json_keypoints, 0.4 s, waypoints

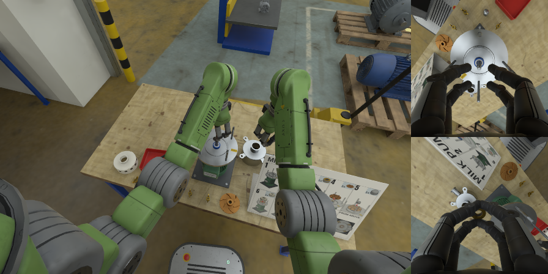R 510 -174 1060, 0 0 -100, -55 83 0, 0, tips 20 -2 146, 18 6 147, -18 0 144, -18 -7 147. L 535 6 1049, 0 -1 -100, 83 56 0, 28, tips 18 22 147, 18 -22 147, -18 -22 147, -18 22 147. Base. Head 6 56. Camera 104 5 1648, 56 6 -83, 10 -100 0
{"right": {"points": [510.4, -173.4, 1180.4, 515.7, -182.1, 1060.4, 504.6, -165.5, 1060.4], "thumb": [19.6, -2.4, 146.3], "index": [18.4, 5.7, 147.1], "middle": [-18.4, -0.3, 144.5], "ring": [-18.4, -6.6, 146.9]}, "left": {"points": [534.4, 6.5, 1168.7, 554.7, 19.3, 1048.7, 515.0, -7.6, 1048.7], "thumb": [18.1, 21.9, 146.7], "index": [18.4, -22.1, 146.6], "middle": [-18.4, -21.9, 146.9], "ring": [-18.4, 22.0, 146.7]}, "base": [0.0, 0.0, 0.000], "head": [0.097, 0.975]}

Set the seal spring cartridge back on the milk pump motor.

{"right": {"points": [528.4, -59.5, 1168.9, 534.0, -67.7, 1048.9, 522.8, -51.1, 1048.9], "thumb": [18.0, 0.6, 145.1], "index": [18.4, -1.4, 144.0], "middle": [-18.4, -2.1, 144.1], "ring": [-18.4, -1.8, 144.7]}, "left": {"points": [522.5, 90.7, 1184.6, 541.8, 103.5, 1064.6, 502.7, 77.1, 1064.7], "thumb": [18.1, 21.8, 146.7], "index": [18.4, -21.7, 146.7], "middle": [-18.4, -22.0, 146.2], "ring": [-18.4, 21.5, 146.7]}, "base": [-0.1, 0.1, 0.000]}
